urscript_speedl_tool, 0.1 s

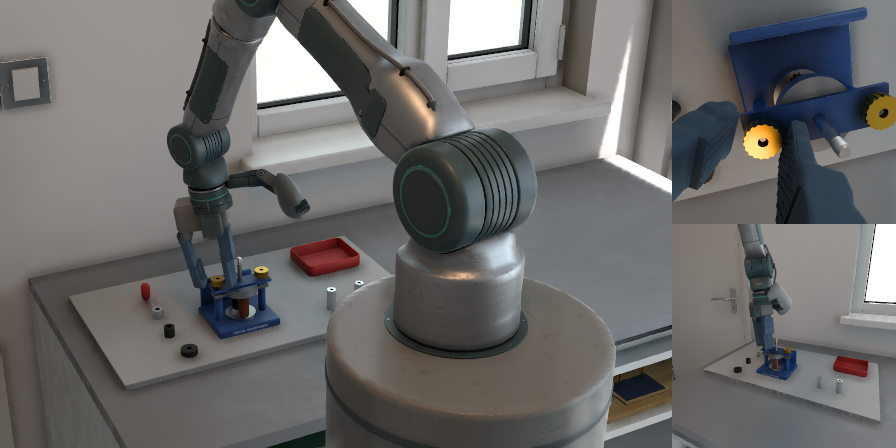R -172 871 1627, 14 99 1, 99 -14 1, 32. Base. Camera 977, 1 43 90, 100 -1 0

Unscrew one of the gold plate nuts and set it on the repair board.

speedl(in_tool([-0.026, -0.001, -0.004, -0.04, -0.34, 2.17]), a=5)
rq_move(155)
set_base([0.000, 0.000, 0.00])
